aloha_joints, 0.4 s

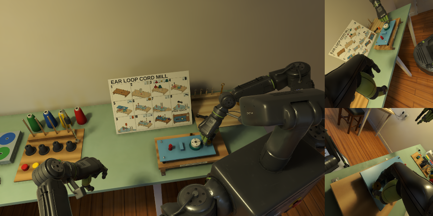R joints 99 46 -118 116 115 -39 -48, 353 -87 857, 0 -1 -100, -17 98 -1, 8, tips 15 31 124, 16 64 125, 6 44 63, -10 41 57, -22 42 51. L joints 76 99 -68 102 127 -80 -62, 331 432 996, -1 -1 -100, -40 92 0, 25, tips 15 -19 125, 15 -74 125, 7 -44 74, -10 -41 66, -21 -39 60. Torso joints 379. Base. Camera -144 405 1770, 63 -32 -71, -48 -88 -3
[1.334, 1.723, -1.190, 1.786, 2.213, -1.404, -1.088, 0.26, 0.015, -0.019, 0.125, 0.015, -0.074, 0.125, 0.007, -0.044, 0.074, -0.010, -0.041, 0.066, -0.021, -0.039, 0.060, 1.727, 0.799, -2.059, 2.030, 2.001, -0.678, -0.839, 0.09, 0.015, 0.031, 0.124, 0.016, 0.064, 0.125, 0.006, 0.044, 0.063, -0.010, 0.041, 0.057, -0.022, 0.042, 0.051, 0.379, 0.000, 0.000, 0.000]

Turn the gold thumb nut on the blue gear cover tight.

[1.335, 1.722, -1.189, 1.785, 2.212, -1.406, -1.087, 0.26, 0.015, -0.019, 0.124, 0.015, -0.074, 0.125, 0.007, -0.044, 0.074, -0.010, -0.040, 0.065, -0.022, -0.039, 0.059, 1.876, 0.807, -2.254, 2.212, 1.383, -0.444, 0.125, 0.00, 0.018, 0.047, 0.119, 0.018, 0.048, 0.120, 0.006, 0.044, 0.063, -0.010, 0.042, 0.056, -0.021, 0.042, 0.051, 0.378, 0.000, 0.000, 0.000]
